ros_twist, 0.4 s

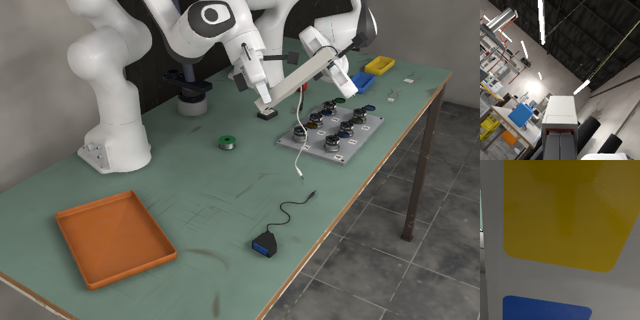R 485 -272 1136, 62 -19 -76, 42 -74 53, 64. L 556 -128 1204, 34 -84 42, -75 2 66, 20. Camera 1097 -1201 1659, -51 68 -53, 80 60 0

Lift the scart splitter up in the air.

right_twist: {linear: {x: 0.000, y: -0.001, z: 0.000}, angular: {x: -0.01, y: 0.00, z: 0.00}}
right_gripper: {position: 0.050}
left_twist: {linear: {x: 0.000, y: 0.000, z: -0.001}, angular: {x: -0.01, y: -0.02, z: 0.00}}
left_gripper: {position: 0.000}
